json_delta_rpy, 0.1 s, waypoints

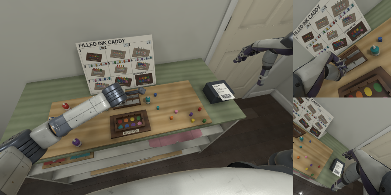R 386 -432 1146, 0 0 -100, 100 0 0, 96, tips 15 -12 123, 21 106 124, 4 106 125, -13 107 122, -28 104 102. L 536 17 886, 1 0 -100, -100 -1 -1, 0, tips 15 -39 124, 24 -53 126, 6 -53 126, -10 -42 56, -22 -42 51. Base. Camera 122 -16 1448, 59 -13 -80, -22 -98 0

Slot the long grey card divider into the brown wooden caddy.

{"right": {"position": {"x": 0.1, "y": -0.3, "z": -0.3}}, "left": {"position": {"x": -74.6, "y": 1.3, "z": 0.0}, "rotation": {"roll": 0.2, "pitch": 0.5, "yaw": -0.5}, "thumb": {"thumb_x": 0.9, "thumb_y": -8.7, "thumb_z": -3.0}, "index": {"index_x": -1.5, "index_y": 3.7, "index_z": -1.3}, "middle": {"middle_x": -0.6, "middle_y": 3.8, "middle_z": -2.1}, "ring": {"ring_x": 0.7, "ring_y": 0.5, "ring_z": 0.5}, "little": {"little_x": 0.7, "little_y": 0.9, "little_z": 0.6}}, "base": {"forward": 0.0, "left": 0.7, "turn_left": 0.0}}
